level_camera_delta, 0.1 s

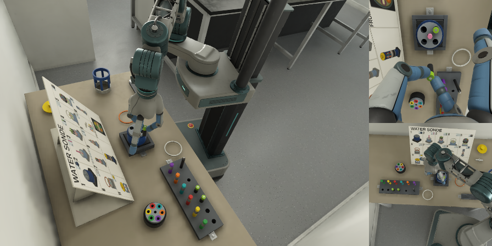R -33 639 506, 0 100 -1, 97 0 -26, 7, tips 0 -14 156, 105 0 152, 0 13 157, -109 0 151. Camera 819, 13 76 64, 99 -16 0

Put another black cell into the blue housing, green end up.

R468512529501500500493t500517490i495500502m500472481r500500500
